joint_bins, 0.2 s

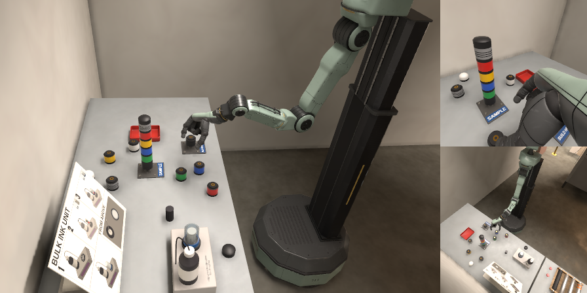R joints -14 15 102 -25 -77 76, 712 84 199, 43 29 -85, 57 -82 1, 50, tips 20 8 149, 20 103 150, 8 52 90, -13 48 80. Torso joints 712. Base. Camera 833 1276 1106, -16 -77 -61, -99 14 8

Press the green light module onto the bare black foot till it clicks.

128 128 127 128 128 128 111 128 128 128 128 128 128 128 128 128 128 128 128 114 128 128 128
